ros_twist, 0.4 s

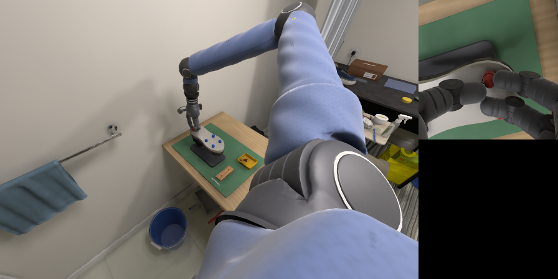R 687 -618 173, 0 0 -100, 88 -47 0, 0, tips 0 -14 159, 15 14 162, -15 2 156. Base. Head -50 44. Camera 109 -73 848, 46 -55 -70, -76 -65 0

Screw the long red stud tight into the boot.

twist: {linear: {x: 0.000, y: 0.004, z: 0.002}, angular: {x: 0.00, y: 0.00, z: -0.44}}
gripper: {position: 0.000}
thumb: {thumb_x: 0.000, thumb_y: 0.000, thumb_z: 0.000}
index: {index_x: 0.000, index_y: 0.000, index_z: 0.000}
middle: {middle_x: 0.000, middle_y: 0.000, middle_z: 0.000}
cmd_vel: {linear: {x: 0.000, y: 0.000}, angular: {z: 0.000}}
head: {pan: 0.00, tilt: 0.00}
